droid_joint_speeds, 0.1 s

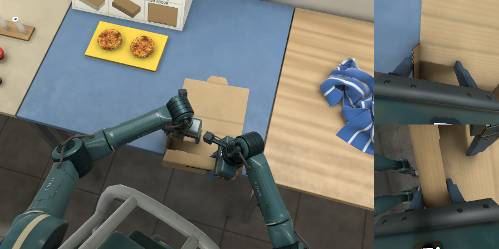R joints 31 14 -36 90 -126 96 -53, 436 -39 27, -11 43 -90, 99 9 -8, 45. L joints 54 15 -65 73 -129 91 50, 514 72 15, 5 1 -100, 0 -100 -1, 84. Torso joints 480. Base. Camera 68 -105 1184, 38 14 -91, 28 -96 -3

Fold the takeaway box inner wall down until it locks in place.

[-0.01, 0.00, -0.01, -0.03, -0.01, -0.03, -0.02, 0.63, 0.00, 0.00, 0.00, 0.00, 0.00, 0.00, 0.00, 0.24, 0.001, 0.000, 0.000, 0.00]
